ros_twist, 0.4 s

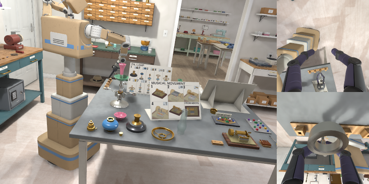R 359 -210 73, -20 45 -87, -91 -41 0, 7, tips 0 -12 145, 0 12 146. L 303 285 392, 0 1 -100, 98 22 0, 45, tips 0 31 146, 0 -30 147. Base. Camera -1434 -1407 766, 84 40 -36, 46 -88 10

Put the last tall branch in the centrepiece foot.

right_twist: {linear: {x: -0.097, y: 0.063, z: 0.121}, angular: {x: 0.00, y: 0.00, z: 0.00}}
right_gripper: {position: 0.000}
right_thumb: {thumb_x: 0.000, thumb_y: 0.000, thumb_z: 0.000}
right_index: {index_x: 0.000, index_y: 0.000, index_z: 0.000}
left_twist: {linear: {x: 0.000, y: 0.000, z: 0.000}, angular: {x: 0.00, y: 0.00, z: 0.00}}
left_gripper: {position: 0.046}
left_thumb: {thumb_x: 0.000, thumb_y: 0.000, thumb_z: 0.000}
left_index: {index_x: 0.000, index_y: 0.000, index_z: 0.000}
cmd_vel: {linear: {x: 0.000, y: 0.000}, angular: {z: 0.000}}
